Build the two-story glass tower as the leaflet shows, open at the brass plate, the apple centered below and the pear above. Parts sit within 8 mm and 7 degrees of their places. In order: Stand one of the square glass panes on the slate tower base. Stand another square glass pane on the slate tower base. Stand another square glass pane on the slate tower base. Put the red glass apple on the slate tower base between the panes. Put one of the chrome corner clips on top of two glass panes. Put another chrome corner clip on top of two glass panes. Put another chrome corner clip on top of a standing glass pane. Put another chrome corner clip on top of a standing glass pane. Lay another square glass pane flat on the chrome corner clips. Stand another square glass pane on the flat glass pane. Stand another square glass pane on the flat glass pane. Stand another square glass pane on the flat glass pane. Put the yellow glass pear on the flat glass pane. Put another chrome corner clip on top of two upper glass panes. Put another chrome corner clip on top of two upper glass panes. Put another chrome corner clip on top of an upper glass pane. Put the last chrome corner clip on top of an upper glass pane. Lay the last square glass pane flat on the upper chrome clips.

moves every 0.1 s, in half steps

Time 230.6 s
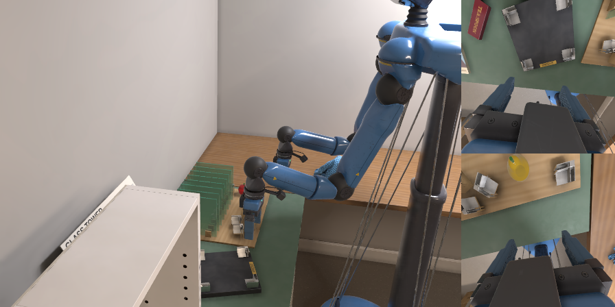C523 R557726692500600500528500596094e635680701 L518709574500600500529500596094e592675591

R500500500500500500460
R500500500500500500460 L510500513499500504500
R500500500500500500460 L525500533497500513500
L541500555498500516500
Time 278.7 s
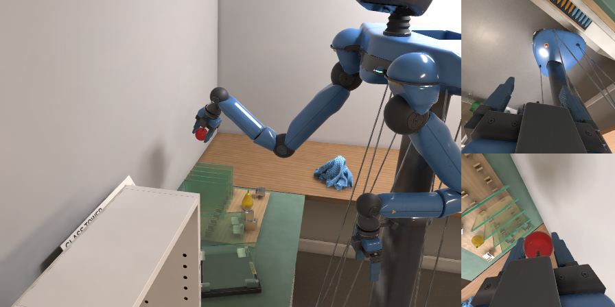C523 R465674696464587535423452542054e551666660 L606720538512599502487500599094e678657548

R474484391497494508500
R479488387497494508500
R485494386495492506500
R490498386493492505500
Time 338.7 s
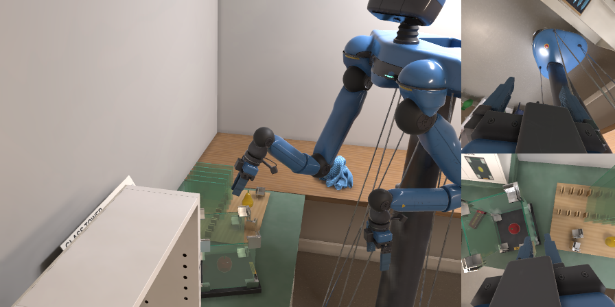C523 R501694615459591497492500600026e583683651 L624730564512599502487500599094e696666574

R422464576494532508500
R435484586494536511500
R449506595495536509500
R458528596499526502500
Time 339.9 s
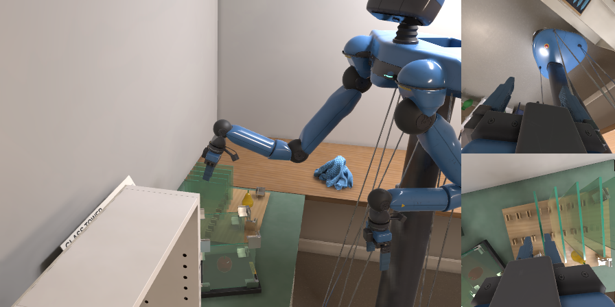C523 R474710673474596506522500598026e566676671 L624730564512599502487500599094e696666574

hold
hold
hold
hold
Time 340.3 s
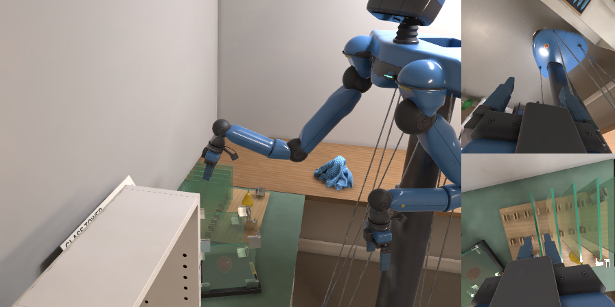C523 R474710674474597505521500598026e566676671 L624730564512599502487500599094e696667574

R500500500
R497510500
R490528503
R488538503
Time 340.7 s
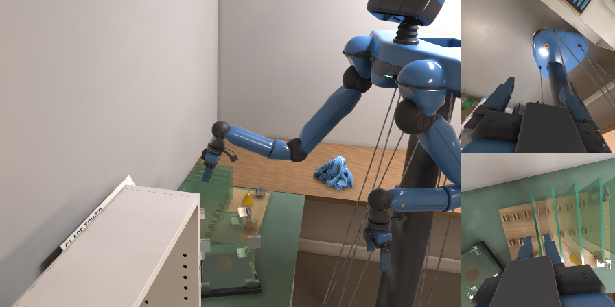C523 R473713674475597506521500598026e566676671 L624730564512599502487500599094e696667574

R488542503
R489542501
R489540501
R490536503
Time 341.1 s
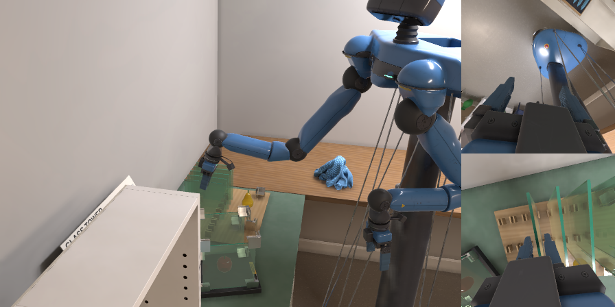C523 R470723674475597506521500598026e565675671 L624730564512599502487500599094e696667574

R492534501
R494526501
hold
hold
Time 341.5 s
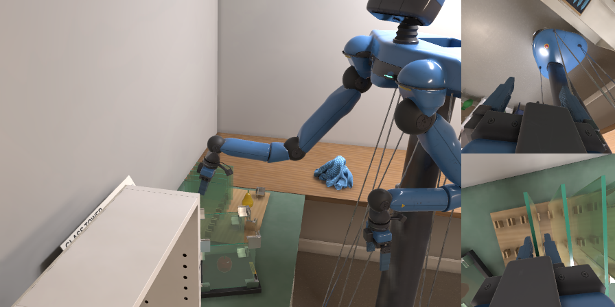C523 R469728675475597506521500598026e564675672 L624730564512599502487500599094e696666574

hold
R500500500
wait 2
R500500500498500499473
hold
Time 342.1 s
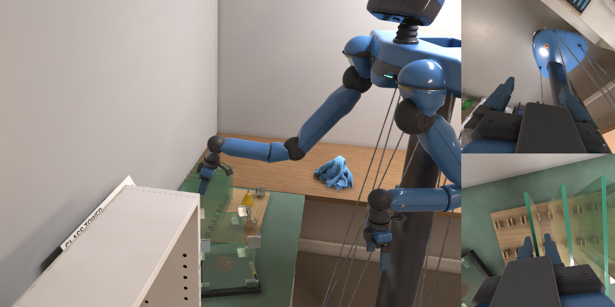C523 R469728675475597505521501598026e564674672 L624730564512599502487500599094e696667574

hold
hold
hold
hold
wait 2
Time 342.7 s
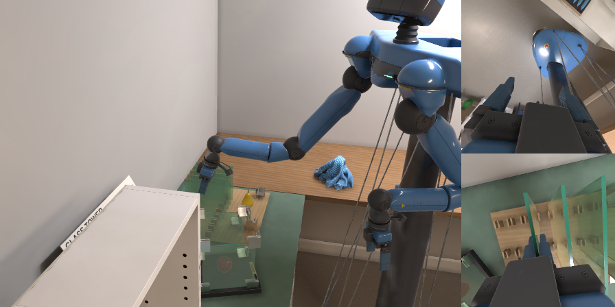C523 R469728675475597505521500598009e564674672 L624730564512599502487500599094e696667574

R500474500
R501448498
R499432494503498502500
R500428484506492505500
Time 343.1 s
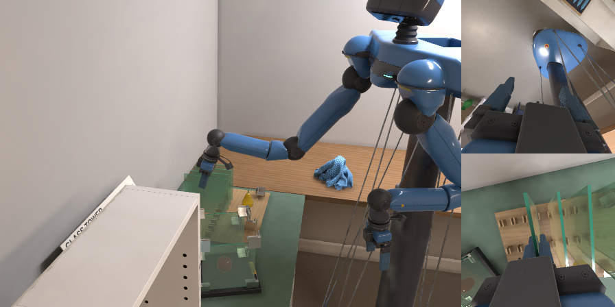C523 R469720674475597506521500598009e563674671 L623730564512599502487500599094e696667574

R500436464514484508500
R503448444521476512500
R508456428526470515500
R513458419531468519500
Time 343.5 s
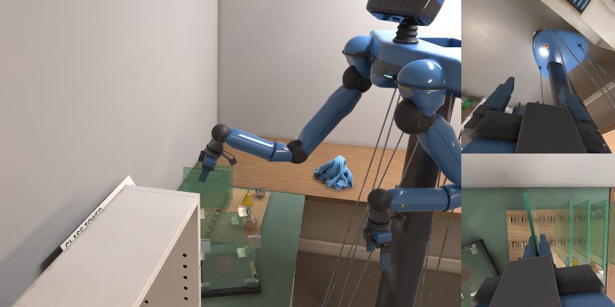C523 R470708663465592515504486599009e566676665 L623730564512599502487500599094e696667574

R519460414531468522500
R525462413531468522500
R529464414530468523500
R534464415530470526500
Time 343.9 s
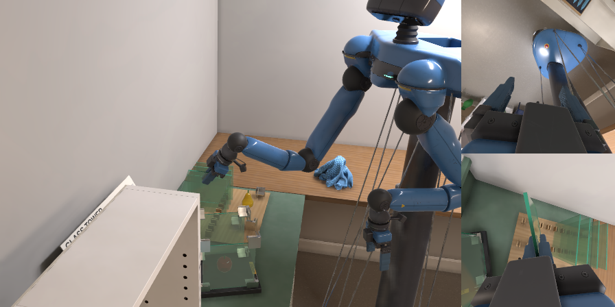C523 R474699644445580525485461591009e577681656 L624730564512599502487500599094e696667574

R540464417529470528500
R543466419529470528500
R542466424529472531500
R542466426528472532500
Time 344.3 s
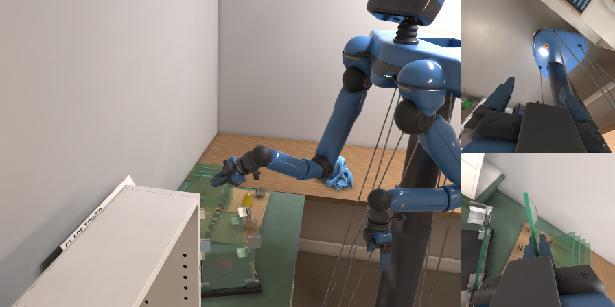C523 R483692625423559527477437574009e590686652 L624730564512599502487500599094e696667574

R544468431527470531500
R545468433527470531500
R543470435525470533500
R542474434524470531500
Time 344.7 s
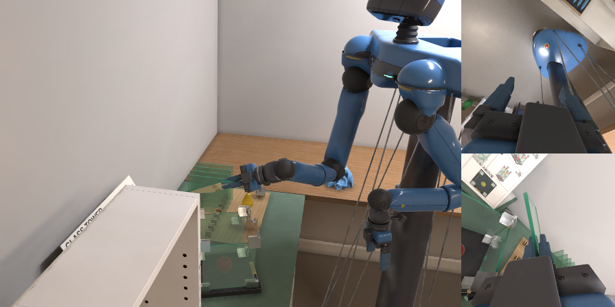C523 R492685610407533516480418554009e601689654 L624730564512599502487500599094e696667574

R542480434524470531500
R541486435525468530500
R537496437526466528500
R531504438526466528500
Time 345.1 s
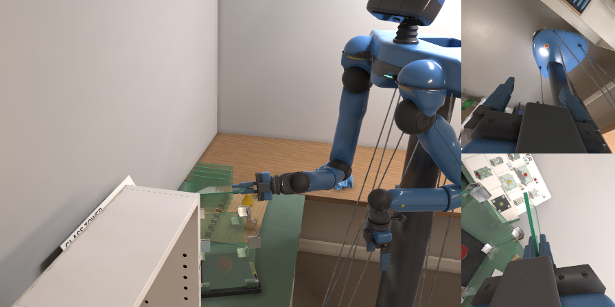C523 R501682595401510496489406532009e608691659 L624730564512599502487500599094e696667574

R526520441527466524500
R519538444528464519500
R504560452529464515500
R496576463527468511500
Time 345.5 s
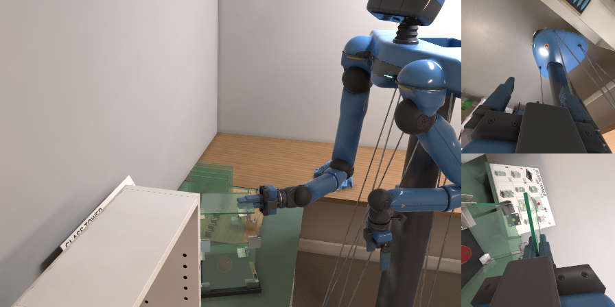C523 R505691582405499469498400509009e611692662 L624730564512599502487500599094e696667574

R495572481519480505500
R495556493509492502500
R497528500502498501500
hold
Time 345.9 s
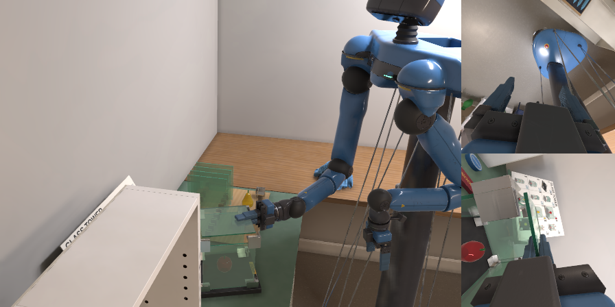C523 R504704579409501460499400500009e610692662 L623730564512599502487500599094e696667574

hold
hold
R499496502500500503500
hold
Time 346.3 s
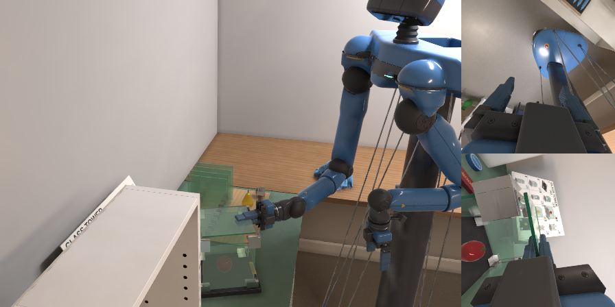C523 R504704579409501460500400500009e610692662 L624730564512599502487500599094e696667574

R499496502499500504500
R498498503
R499502502
R500506500500500503500
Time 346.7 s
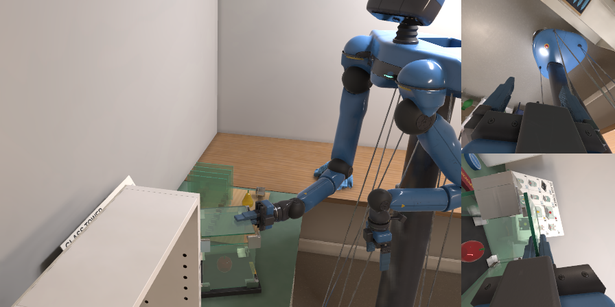C523 R503704580409499460501400500009e610692662 L624730564512599502487500599094e696667574

R502506501
R502506501
R500508500
R500508500
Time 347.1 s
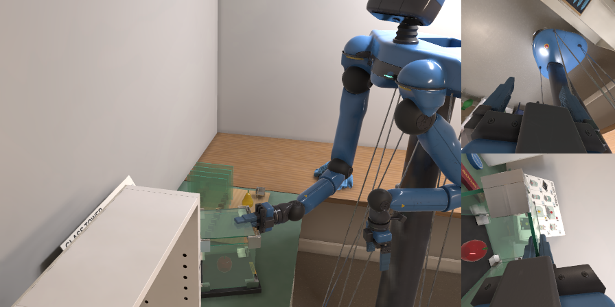C523 R503707580409499460501400500009e609692662 L624730564512599502487500599094e696667574

R502508501
R502508501
R500508500
R500506500
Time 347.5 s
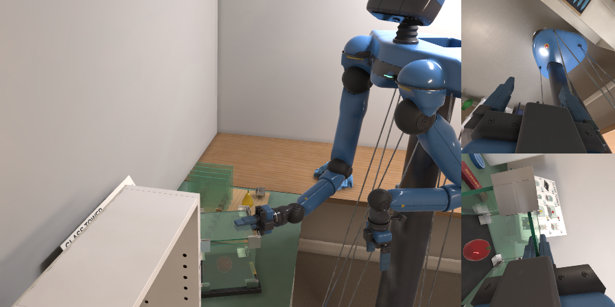C523 R503709580409499460501400500009e609691661 L624730564512599502487500599094e696667574

R500504500
hold
R502500501
hold
